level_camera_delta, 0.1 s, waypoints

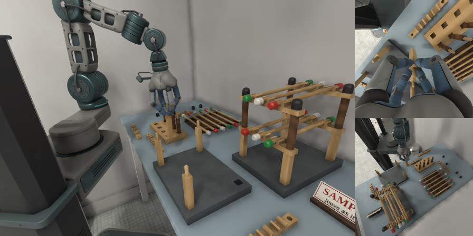R -61 233 674, 4 100 3, 90 -5 44, 13, tips 0 -16 156, 17 0 157, 0 16 157, -15 0 157. Base. Camera 431, -4 37 93, 100 10 0

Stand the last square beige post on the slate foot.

R541503434499499500487t500521487i468500478m500467477r532500477 B500500500
